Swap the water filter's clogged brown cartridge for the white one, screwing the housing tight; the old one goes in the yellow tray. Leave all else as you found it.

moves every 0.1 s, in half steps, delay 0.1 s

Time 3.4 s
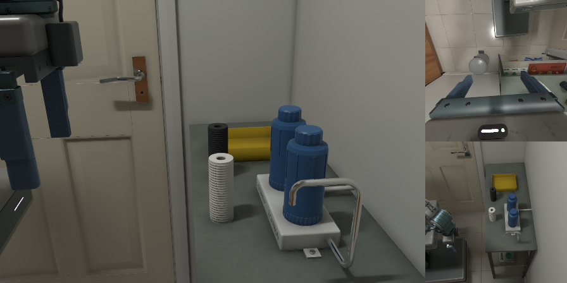C522 R461538335501600500486500599110e386452372

hold
B505500500
B518500500
B533500500
B542500500
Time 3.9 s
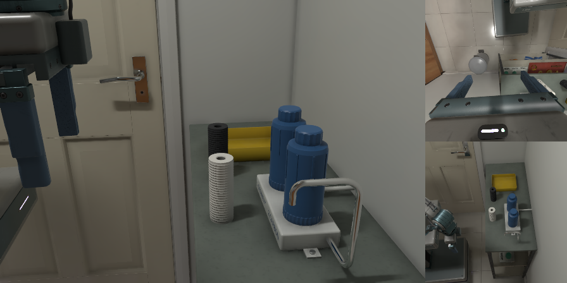C522 R468538336501600500486500599110e393452373

B541500500
B530500500
B513500500
hold
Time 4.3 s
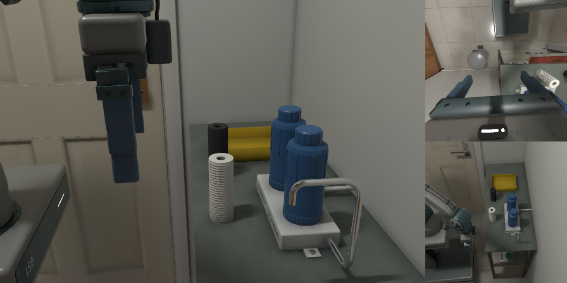C522 R482539338500600500486500599110e407452375

hold
hold
hold
hold
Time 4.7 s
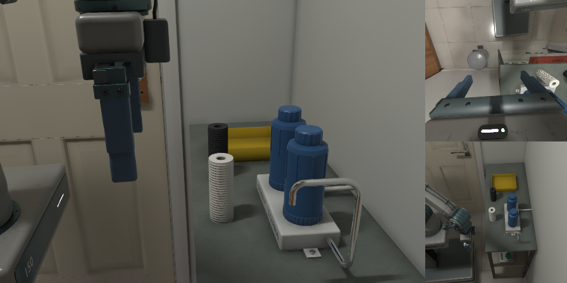C522 R481538338501600500486500599110e406452375

hold
R515500523500516500486
R532502546500536500500
R546504567500558500500
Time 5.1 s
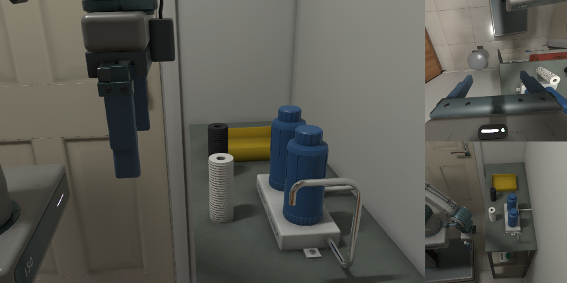C522 R484538342501600500499500600096e407452375

R554506579500572500500
R558506583500578500500
R557508585500580500500
R557510585500582500500
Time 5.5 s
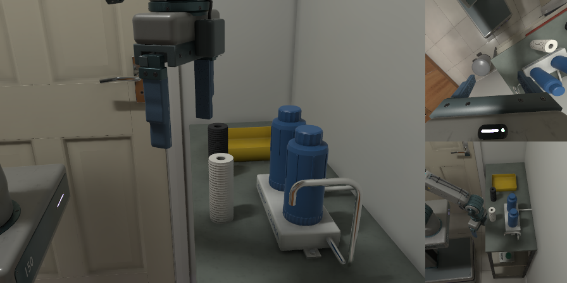C522 R496540360500600500553500585096e414453376

R557512585500582498500
R558512583500582498500
R556512583500580500500
R558512583500580500500
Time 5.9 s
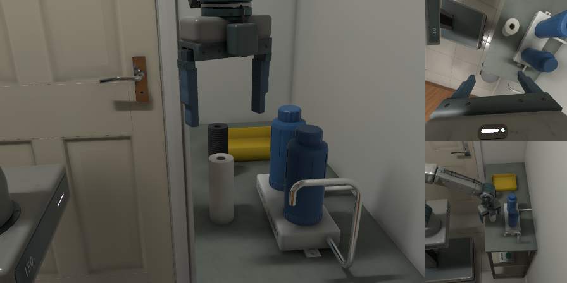C522 R508542379500600500592500539096e425455378

R558512583500582498500
R558512583500582498500
R557510585500580498500
R557510585500580498500
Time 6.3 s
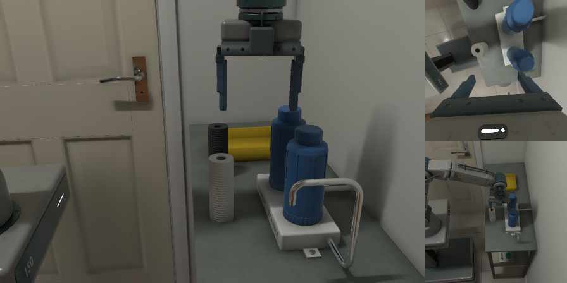C522 R521545397500600500598500479096e438460384

R555510585500580498500
R556508583500582498500
R556506581500578498500
R546504567500564498500
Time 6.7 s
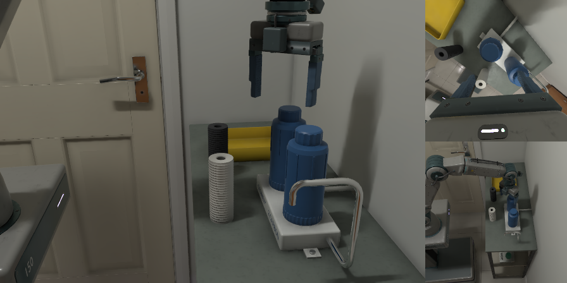C522 R533547416500600500569500428096e450468395

R531502548500546500500
R515500523500524500500
R506500506
hold
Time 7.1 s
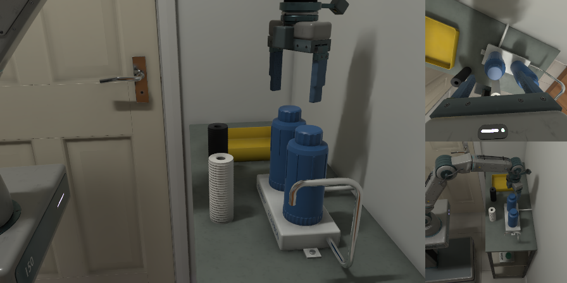C522 R537547423500600500552500414096e454472399

hold
R496524502500500500490
R490550501
R492564502
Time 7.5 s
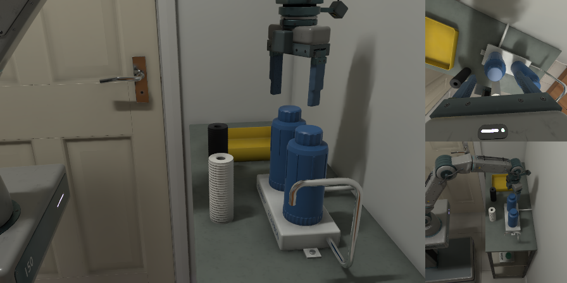C522 R536552423500600500552500414086e455472400

R496566500
R498556500
R498542500e510508497
R498528500
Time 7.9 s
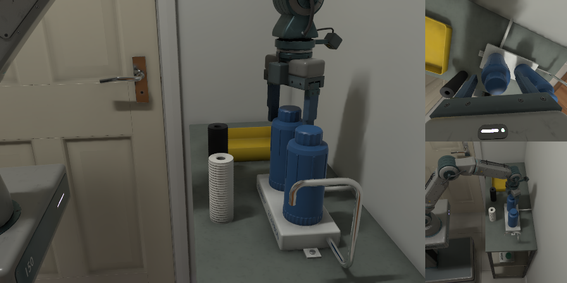C522 R536564423500600500552500414086e457474400

R500520498
hold
R500502500
R500500500500500500460
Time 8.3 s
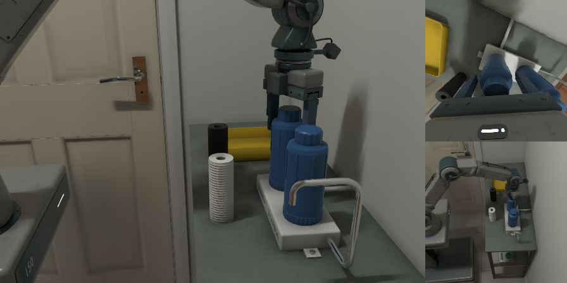C522 R536567423500600500552500414086e458475400

R500500500500500500460
R500500500500500500460
R500498500500500500490
R500498500500500500490
R500498500500500500490
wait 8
R500498500500478500500
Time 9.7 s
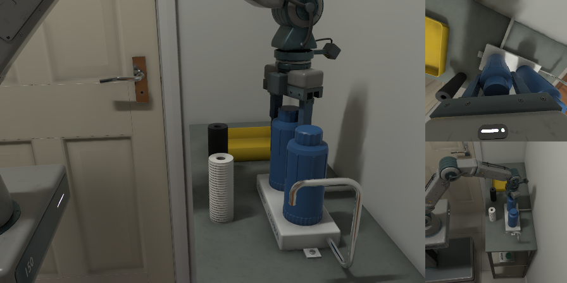C522 R536567423499600500552500414065e458475400

R500498500500450500500
R500498500500420500500
R500498500502400500500
R500498500502392502500
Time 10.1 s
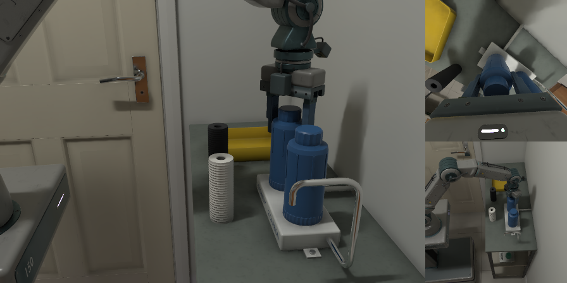C522 R536567423500600500583500444065e459475397

R500498500502390502500
R500498500502392502500
R500498500500392502500e512504469
R500498500500392504500
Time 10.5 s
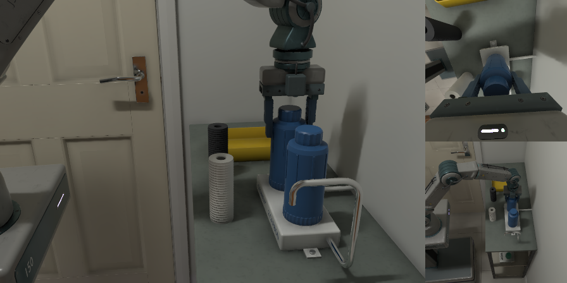C522 R536567423501600500597499523065e460475391

R500498500500390504500
R500498500500390504500
R500498500500392504500
R500498500498392504500
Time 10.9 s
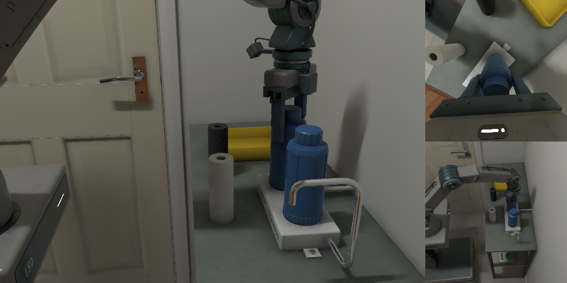C522 R536567423502600501549499587065e462475385

R500498500498392504500
R500498500498390504500e518514471
R500498500498390502500
R500498500498392502500
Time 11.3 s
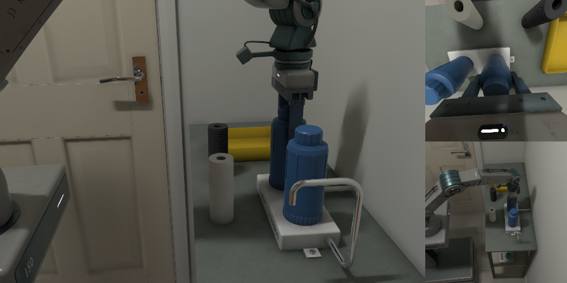C522 R536567423501600501470499595065e465477379

R500498500498392502500
R500498500498390502500
R500498502498390502500e517518473
R500498502498392500500
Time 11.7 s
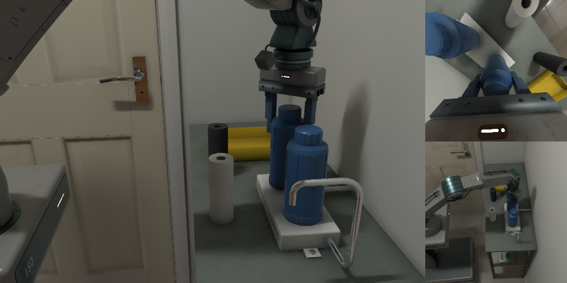C522 R536566423500600501409500542065e468480373

R500498502500392500500
R500498502500392500500
R500498502500390502500e517524473
R500498502500390502500
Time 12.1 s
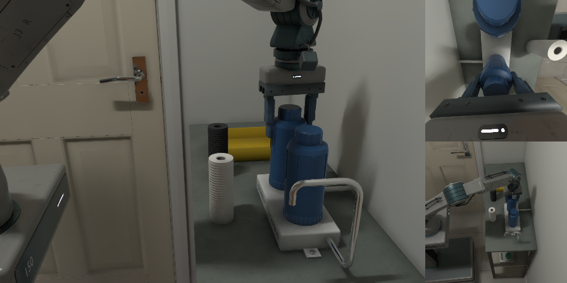C522 R536566422500600500407500463065e471484367

R500498502500392502500
R500498502500392502500
R500498502500390502500e517530477
R500498502500390502500
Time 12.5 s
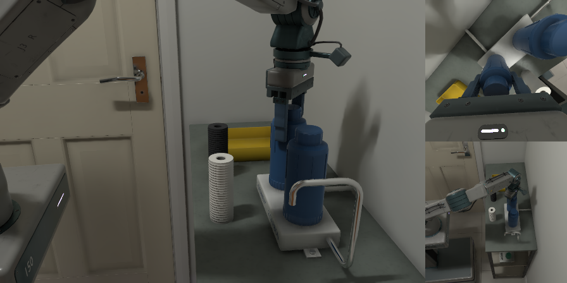C522 R536566422501600500464501407065e474489362

R500498502498392502500
R500498502498390502500e519532483
R500498502498396502500
R500498502498436502500
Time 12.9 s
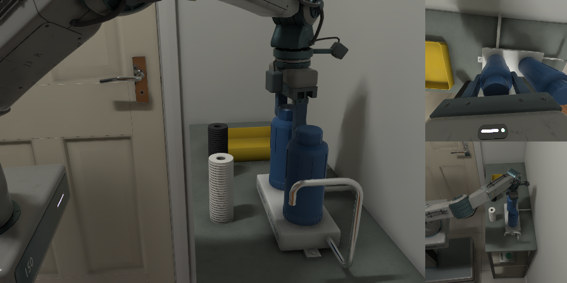C522 R536566422500600501544500410065e477496357

R500498502498478502500
hold
hold
R500500502498500500521
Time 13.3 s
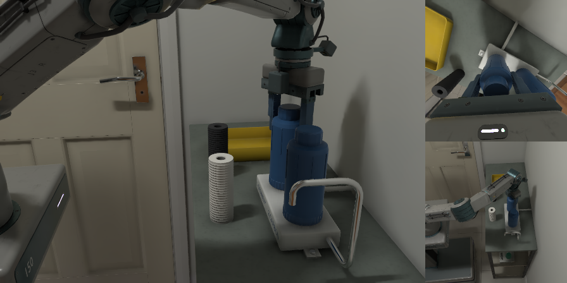C522 R536566422500600501560500420065e477496357

hold
R500500502
hold
R498500500500510502500
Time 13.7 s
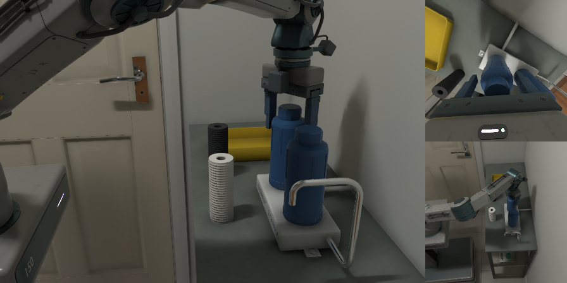C522 R536566423500600500561500420086e478496357

R498500498500548500500
R498498498500588500500
R498498498500606500500e487474515
R500498498500608498500
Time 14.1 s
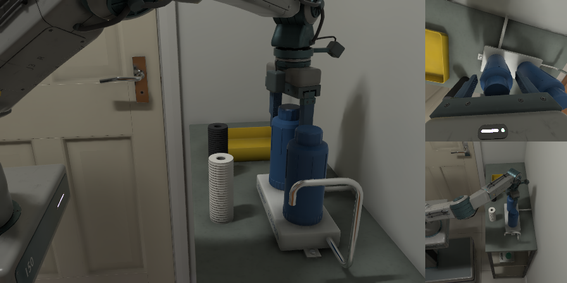C522 R536566423500600500520500402086e475492360

R500500498500608498500
R500498500500608500500
R500500502500608500500e489480523
R500500500500610500500
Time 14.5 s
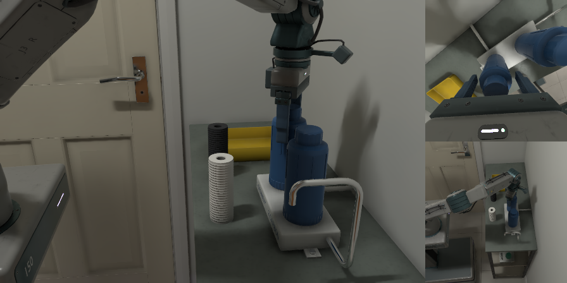C522 R536566422500600500442500419086e472486365

R500500498500610500500
R500500500498608498500
R500500500498608500500
R500498500500608500500e489486523
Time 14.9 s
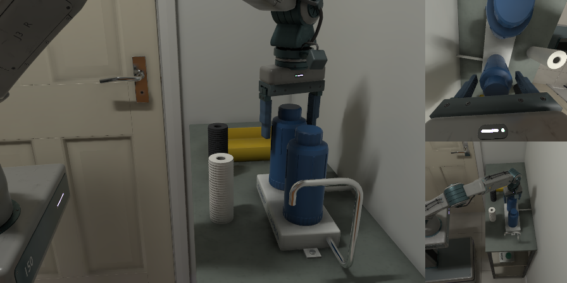C522 R536566423500600500401500487086e469482371

R500500500500608498500
R500500500500610498500
R500498500500610500500
R500500500500608500500
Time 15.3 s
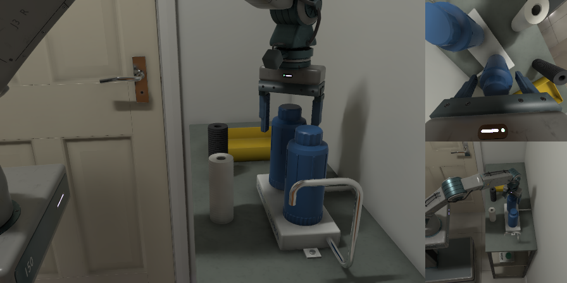C522 R536566423500600500424500565086e466478377

R500500500500608500500
R500500500500608500500e491492522
R500500500498608498500
R500500498498608498500
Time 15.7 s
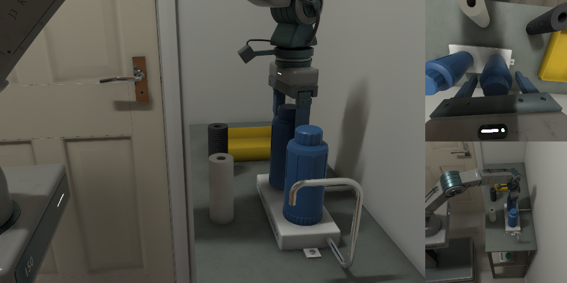C522 R536566423500600500495500600086e464476383

R498498500500608498500
R500500500500610500500
R500500500500610500500
R500500500500608498500e493496520
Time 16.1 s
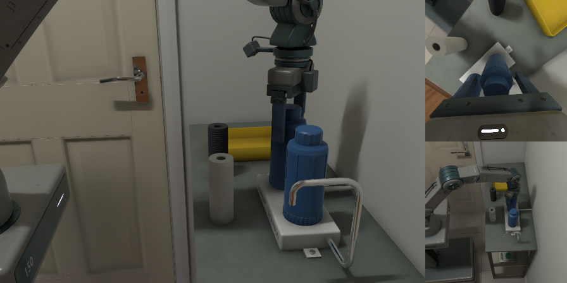C522 R536566423500600500570500571086e461475389

R500500500500608498500
R500500498500608500500
R500500500500608500500
R500500500498608498500
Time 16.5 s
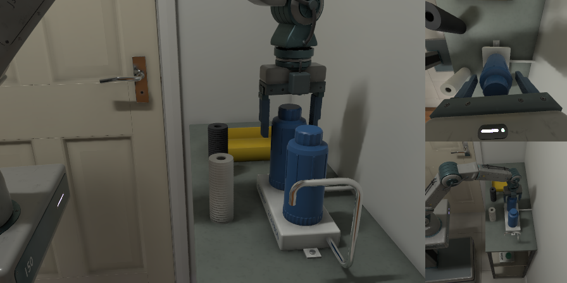C522 R536566423500600500600500497086e460474394

R500500500498608498500
R500500500500606498500
R500500500500586500500
R500500500500562500500e498502508
